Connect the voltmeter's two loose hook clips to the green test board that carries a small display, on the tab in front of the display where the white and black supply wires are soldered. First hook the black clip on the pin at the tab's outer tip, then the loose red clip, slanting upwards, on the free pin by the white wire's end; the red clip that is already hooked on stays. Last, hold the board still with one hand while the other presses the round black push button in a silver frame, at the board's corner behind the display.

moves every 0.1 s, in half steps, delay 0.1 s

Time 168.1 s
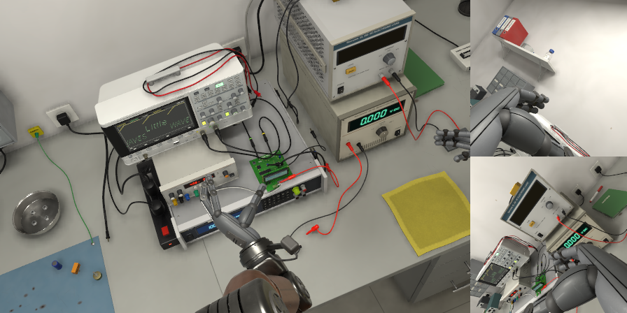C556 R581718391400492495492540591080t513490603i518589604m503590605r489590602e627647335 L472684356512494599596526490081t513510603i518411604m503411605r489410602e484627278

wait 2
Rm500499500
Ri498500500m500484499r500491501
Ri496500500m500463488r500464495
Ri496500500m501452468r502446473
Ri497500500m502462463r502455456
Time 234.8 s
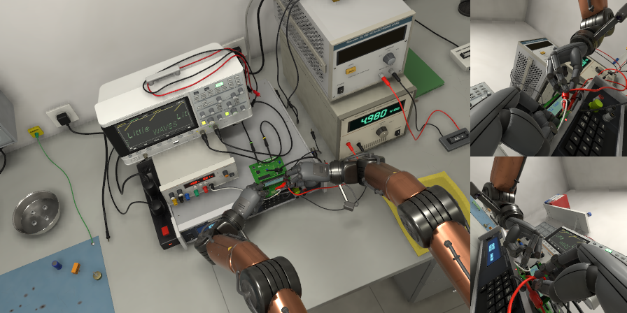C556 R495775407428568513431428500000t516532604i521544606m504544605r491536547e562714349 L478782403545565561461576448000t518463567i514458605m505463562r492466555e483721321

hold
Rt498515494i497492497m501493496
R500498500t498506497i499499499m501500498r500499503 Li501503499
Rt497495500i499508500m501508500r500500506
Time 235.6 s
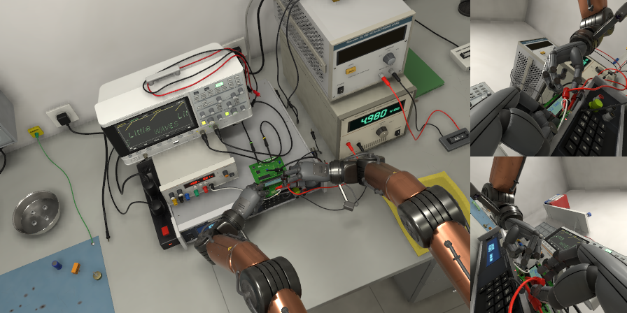C556 R495775407428568513431427500020t512523604i521556606m505556605r492534555e562714349 L478782403546565561461576448000t518463567i514458605m505463562r492466555e483722321

Rt500501500
Ri500499500
Li500502499
R500498500
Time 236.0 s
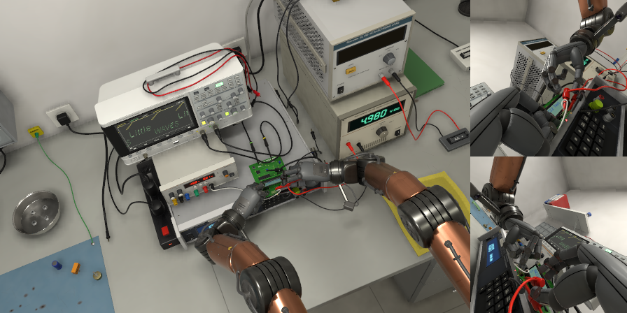C556 R495775407428568513431428500020t512523604i520556606m505556605r492534555e562714349 L478781403546565561461576448000t518463567i514460604m505463562r492466555e483722321

hold
R502498501
R506498502 L500506500
R510494503
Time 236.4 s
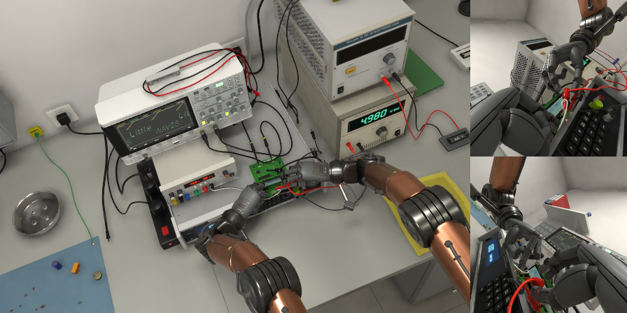C556 R495774407428568513431428500019t513524604i520556606m505556605r492534555e562713349 L478781403546565561461576448000t518463567i514460604m505463562r492466555e483721321

R512492503
R513492504
R514492502
R512494501 Li500501500
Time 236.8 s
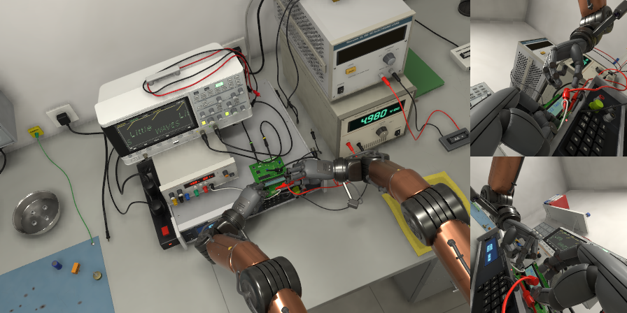C556 R498773408428568513431427500019t513524604i520556606m505556605r492534555e563712349 L478781403546565561461576448000t518463567i514460604m505463562r492466555e483721321

R510494503
hold
R504498501 Li500503499
hold
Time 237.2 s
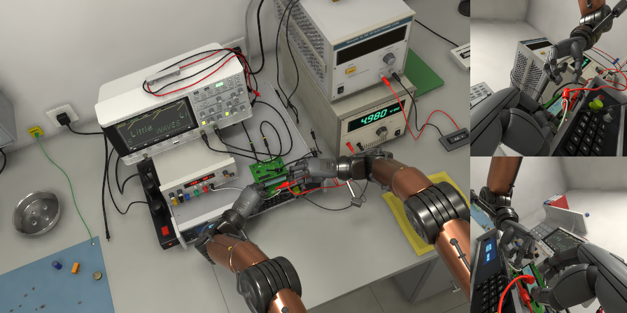C556 R499772408428568513431428500019t513524604i520556606m505556605r492534555e564711349 L478781403546565561461576448000t518463567i514459605m505463562r492466555e483721321

L500506500
hold
R498494501498504499500
R498484501492510498500 Li501504498
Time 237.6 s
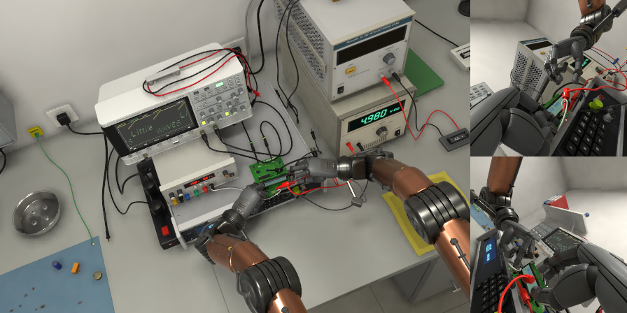C556 R500771408428568513431428501019t513524604i520556606m505556605r492534555e564710349 L478781403546565561461576448000t518463567i514459605m505463562r492466555e483722321

R499472502489518495500
R501462504486524492500
R496460505484528491500 Li500501499
R490466506482530491500 Li499500500
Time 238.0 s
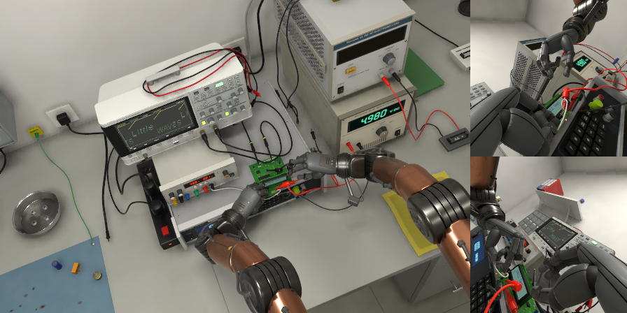C556 R499764409434573517429432520019t512524604i520556606m505556605r492534555e563699344 L478782403546565561461576448000t518463567i514459605m505463562r492466555e483722321

R484476506482530491500 L501508498i501505498
R477486508484530491500 Li501506498
R470494510484530491500 L500506500i501507498
R466496509481530493500e468488472 Li501507498
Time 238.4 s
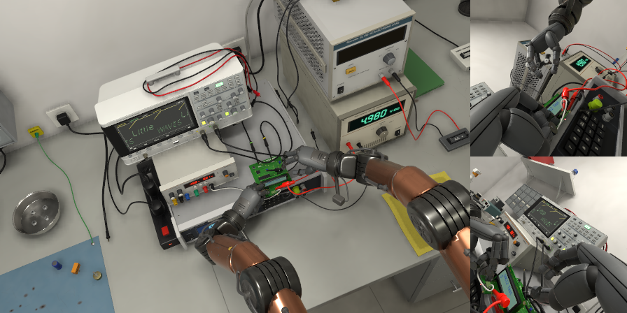C556 R495761411444580521432441544019t512524604i520556606m505556605r492534555e560692338 L478782403546565561461576448000t518463567i514458605m505463562r492466555e483722321

R464496509481530493500
R464498509484530491500
R466498509484530491500 Li501507497
R466498509482530491500
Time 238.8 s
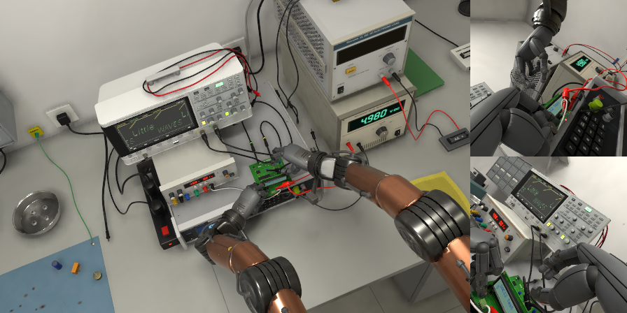C556 R489761413453585522440451563019t512524604i520556606m505556605r492534555e555690334 L478782403546565561461576448000t518463567i514459605m505463562r492466555e483722321

R466500511482530491500
R466502511484530491500 Li501506498
R463508513484530491500 Li501505498
R463516514484530491500 Li501506498
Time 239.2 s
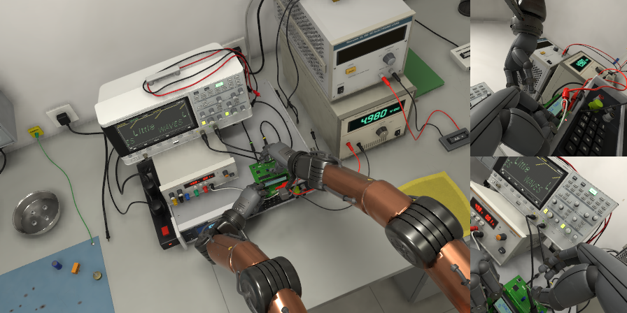C556 R480762415464591519456465583019t512524604i520556606m505556605r492534555e550693333 L478782403546565561461576448000t518463567i514459605m505463562r492466555e483722321

R468522516486526492500 Li501508497
R473520513490520493500
R485514508493512496500
R495508505
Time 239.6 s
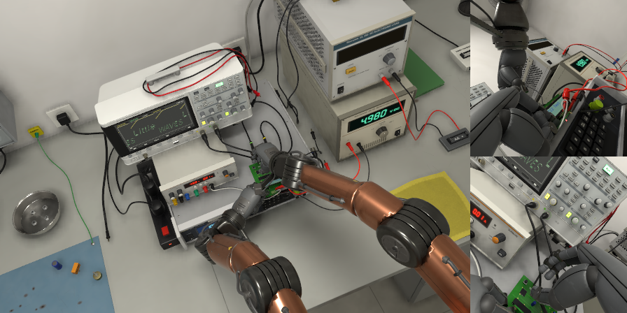C556 R475766417471594516467474591019t512524604i520556606m505556605r492534555e549701336 L478781403546565561461576448000t518463567i514460605m505463562r492466555e483721321

R499502502498502499500 L500506500
hold
L499508498
L499508498i501506498
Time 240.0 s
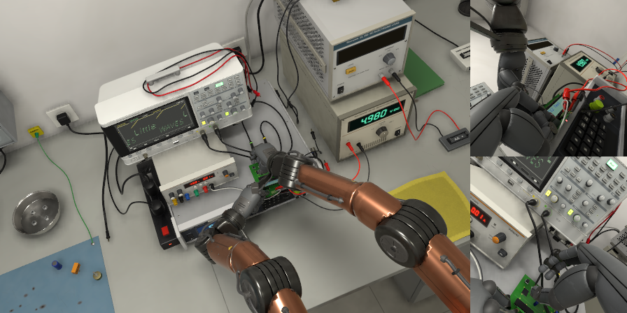C556 R475766418472595515468476592019t512524604i520556606m505556605r492534555e548703337 L478781404546565561461576448000t518463567i515460604m505463562r492466555e483721321

Rt504501500i500503500
Rt523511498i501518501m501511503r500499506
Rt539527488i502540494m500534503r499507528 Li501505498
Rt540542474i502557479m499559491r496541545
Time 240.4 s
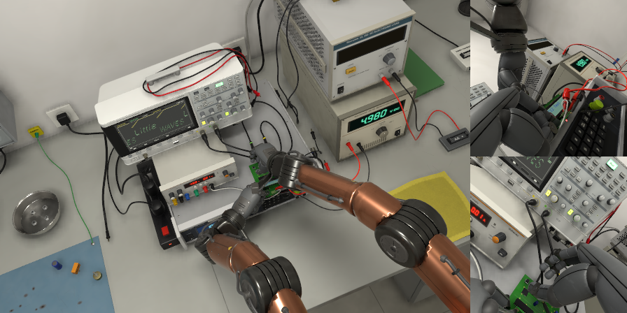C556 R475766418472595515468476592022t525528604i521565607m505561607r492533558e548703337 L478781403546565561461576448000t518463567i515460604m505463562r492466555e483721321

Rt520550464i501546478m498556483r494579528
Rt499542466i500525484m499542478r495579503
Rt492525479i500509491 Li501505498
Rt494508493i499498501m500507494
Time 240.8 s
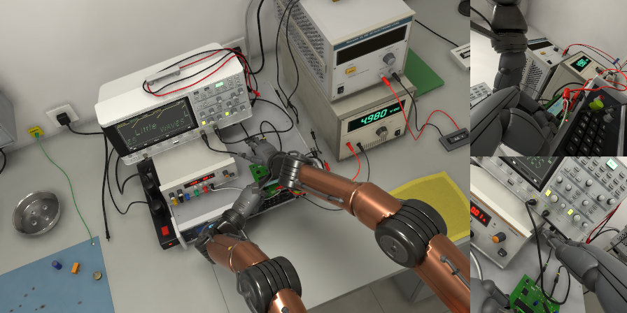C556 R475766418472595515468476592027t555580567i522616586m504623592r486608593e548703337 L478781403546565561461576448000t518463567i515460604m505463562r492466555e483721321

Rt499495504i495481514m499483511r500497502
Rt494482511i492453523m499442516r502463515
Rt484471511i494434518m501417489r505427499
Rt473464502i498439506m502430466r506426468
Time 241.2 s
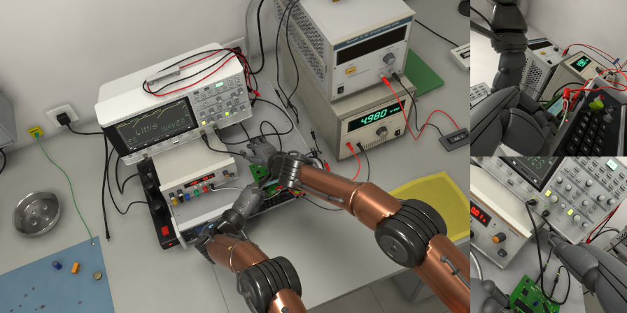C556 R475766418472595515468476592000t545570574i514578607m502573604r488581601e548703337 L478781403546565561461576448000t518463567i515461604m505463562r492466555e483721321

Rt475468494i500463498m503463461r504452459
Rt483480494m502491479r501485470 Li500505498
Rt490489496i500497499m500498493r501498490
Rt495497497i500498499m500500495r500499494
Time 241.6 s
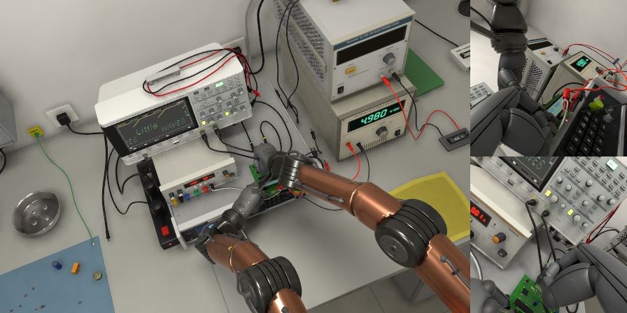C556 R475766418472595515468476592000t522540571i514543605m505537566r491534561e548703337 L478781403546565561461576448000t518463567i515461604m505463562r492466555e483721321

R497504503t497498498r500500495 Li500504498
R495514509
R491524516i500501500
R488532521t499500499
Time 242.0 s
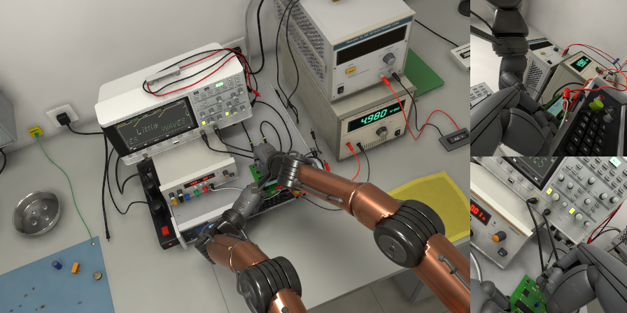C556 R474769420472595515468476592000t518537568i515539604m505537562r491534555e548708338 L478781403546565561461576448000t518463567i515461604m505463562r492466555e483721321

R489532524i500501501
R489526524 Li500503498
R492518521 Li500503498
R496514515 Li500502498
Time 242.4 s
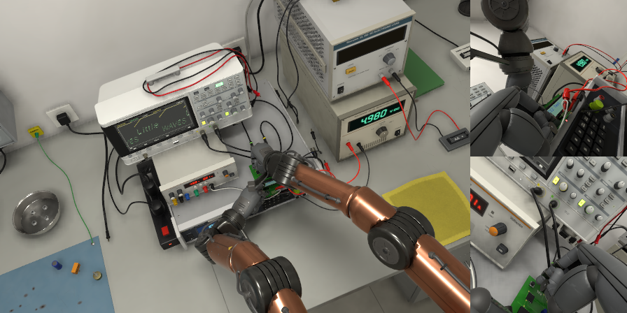C556 R472775424472595515468476592000t517537567i515539604m505537562r491534555e547721341 L478781403546565561461576448000t518463567i515461604m505463562r492466555e483721321

R497508510m500499500
R499504504 Li500502499
Li500501499
Li500501499
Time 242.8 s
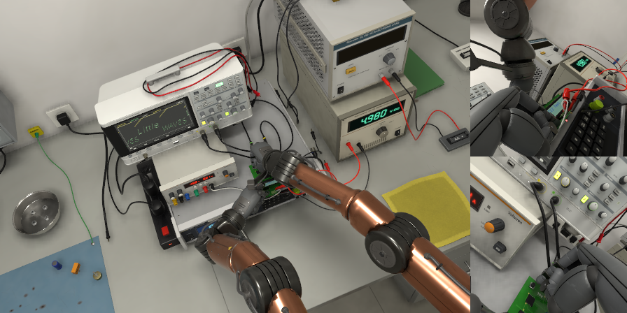C556 R471776426472595515468476592000t517537567i515540604m505536562r491534555e546725341 L478781403546565561461576448000t518463567i515460604m505463562r492466555e483721321

Rm500500501 Li500500499
R498502499 Li499500499
R498506501 Li499499499
R498510501m501501500 Li499499500
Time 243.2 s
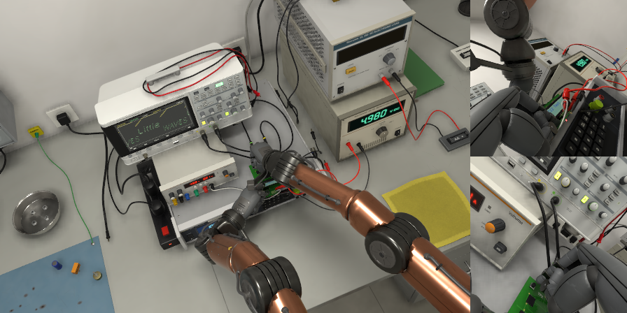C556 R471776426472595516468475592000t517537567i515540604m505536563r491534555e546726341 L478781403546565561461576448000t518463567i514460605m505463562r492466555e483721321

R499510502 Li499498500
R500508500 Li499498500
R502508501 Li499498500
R500506500 Li499498500
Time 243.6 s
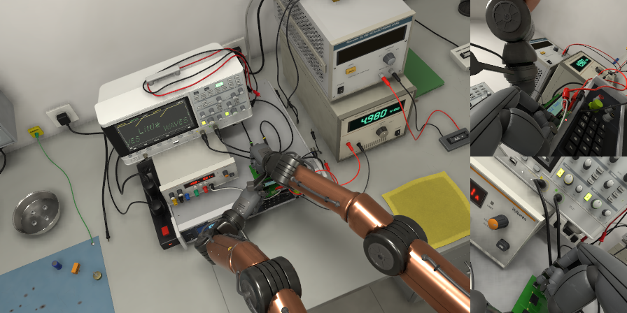C556 R471778426472595515468475592000t517537567i515540604m506537563r491534555e546728341 L478782403546565561461576448000t518463567i514458605m505463562r492466555e483721321

R500506500m499500500 Li499498500
R500506500i500499500 Li499498500
R500506500 Li499498500
R500508500 Li499498500
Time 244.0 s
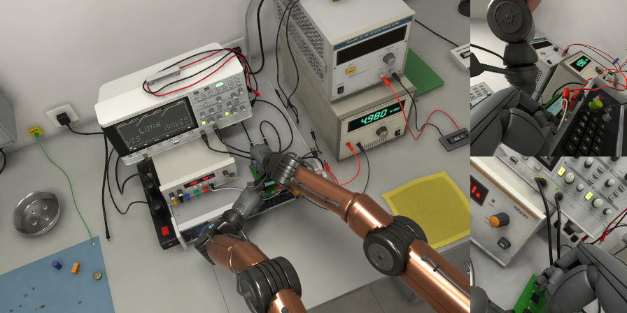C556 R471778426472595516468475592000t517537567i515539604m505537563r491534555e546728341 L478782403545565561461576448000t518463567i514458605m505463562r492466555e483722321

R500510500i499501500 L500508500i499498500
R500510500 Li499498500
R500512500 Li499498500
R500500500 Li499498500
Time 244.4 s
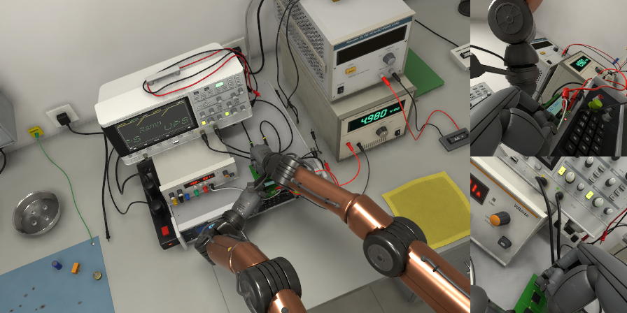C556 R471779426471594516468475591000t517537567i515538604m505537563r491534555e546729341 L478782403545565561461576448000t518463567i514457605m505463562r492466555e483722321

Li499498500
Li499499500
R500504500i499503501
Rm501500500
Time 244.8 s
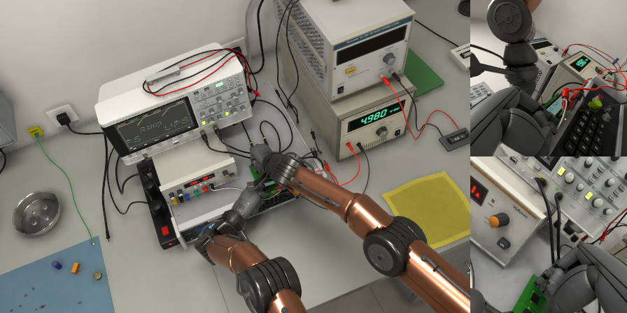C556 R471778426471595516468475592000t517537568i515539604m505537563r491534555e546729341 L478782403546565561461576448000t518463567i514457605m505463562r492466555e483722321

R500504500500500500500
R500500500i499503501
R501494498
R503492497
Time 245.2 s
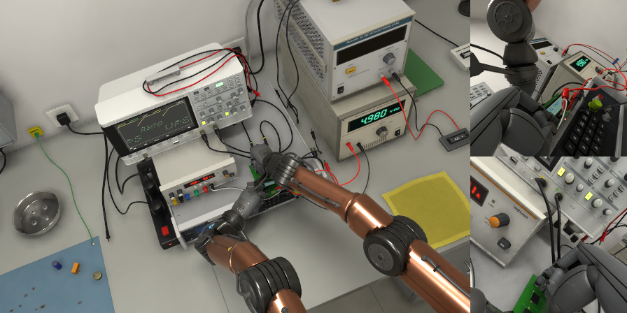C556 R471778425472595516468475592000t517537567i514541605m506537563r491534555e546727341 L478782403546565561461576448000t518463567i514457605m505463562r492466555e483722321

hold
R500498500i500499500
Rm499500500
hold
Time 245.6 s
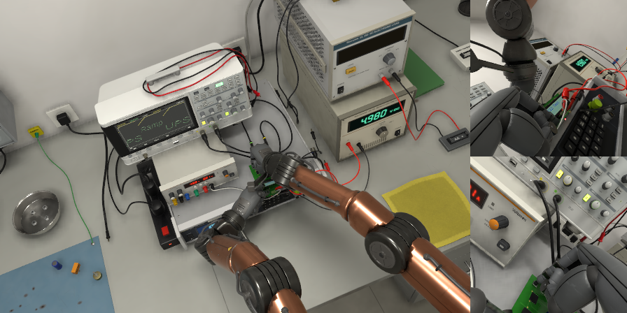C556 R471777425471595516468475592000t517537567i514541605m506537563r491534555e546725341 L478782403546565561461576448000t518463567i514457605m505463562r492466555e483722321

R501496498i500499500
R502488492
R507476483
R513464475
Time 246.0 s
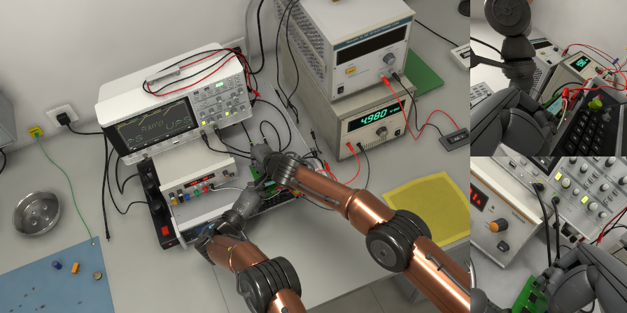C556 R472774423471595516468475592000t517537567i515540604m505537562r491534555e547718341 L478782403546565561461576448000t518463567i514457605m505463562r492466555e483722321

R521452469502498501500
R529448463504498501500
R540452461508498502500 L500504500i499499499
R547464465512498503500 L500500500
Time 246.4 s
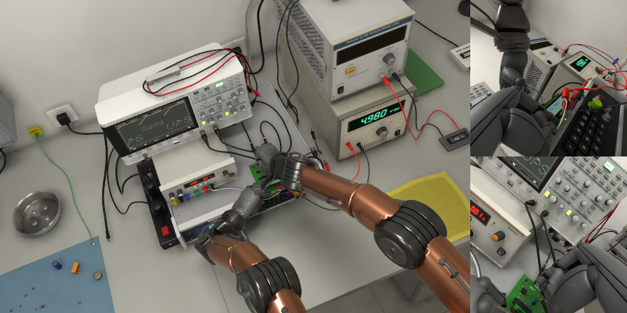C556 R478764416470593519467471590000t517537567i515539604m505537562r491534555e547697332 L478782403546565561461576448000t518463567i514457605m505463562r492466555e483722321

R550470468513498504500 L500496500
R557468468515498504500e455466410 L494484490
R568464465519496505500 L487468473i499498500
R577466461519496505500 L481460457i500499500
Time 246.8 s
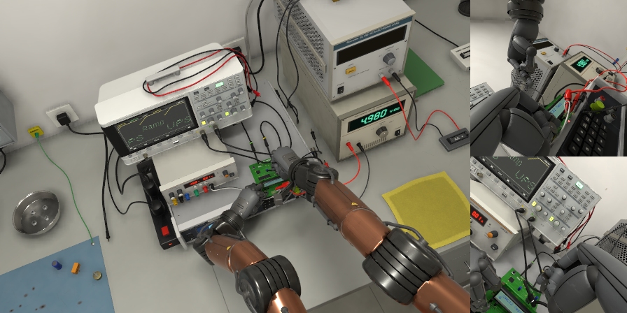C556 R490757409465589529467460585000t517537567i515539604m505537562r491534555e537688312 L477778401545566560461575447000t518463567i514459605m505463562r492466555e483717320

R582474461517498505500 L476458445i500499500
R582484461513498504500 L470462436i500500501
R582488461512498503500e496486463 L468466429i500499500
R582486461512498503500 L466468422
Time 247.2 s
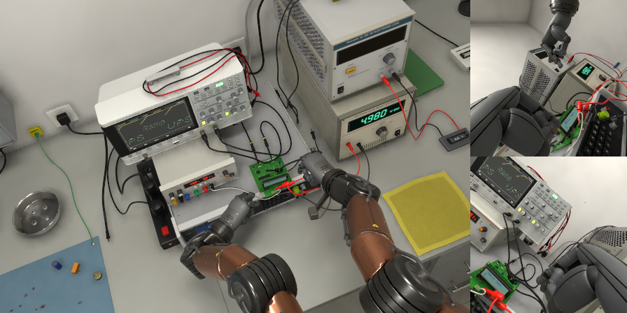C556 R508752400462584538467449579000t517537567i515539604m505537562r491534555e535684301 L471770387545566561461576447000t518463567i515460604m505463562r492466555e480706316

R580486460513498504500 L463470417
R570488464512498503500 L467476424
R558492473508498502500 L475482441e490478483
R536496483506498502500 L486490463
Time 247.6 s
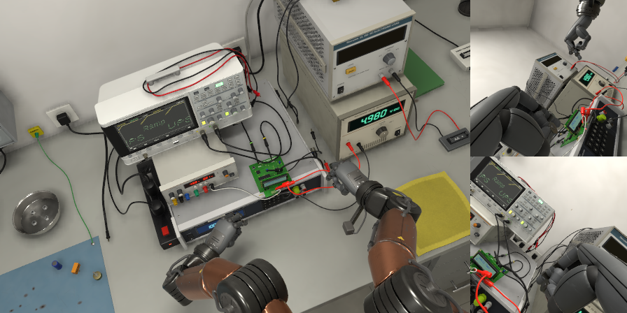C556 R521749394459580544467442575000t517537567i515539604m505537562r491534555e536681298 L464765373545565561461576447000t518463567i515460604m505463562r492466555e477699311

R514500494 L494496486
R502500499
L500500500
hold
